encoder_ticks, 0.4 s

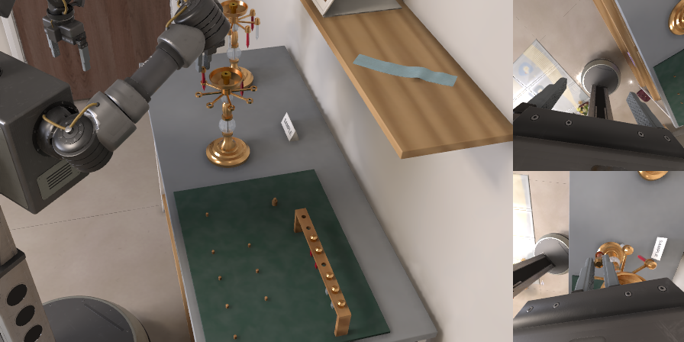R joints 117 14 -119 75 -64 32 -93, 631 -133 299, 6 16 -98, 93 -38 0, 17. L joints 135 20 -102 130 -64 34 -157, 368 120 364, 0 0 -100, 0 -100 0, 110. Torso joints 763. Base. Camera -570 -1138 1312, 61 41 -68, 57 -82 1
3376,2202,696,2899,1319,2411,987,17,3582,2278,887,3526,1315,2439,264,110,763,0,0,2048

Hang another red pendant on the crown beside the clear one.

3335,2212,696,2920,1344,2365,999,0,3583,2279,887,3527,1315,2439,265,110,763,0,0,2048
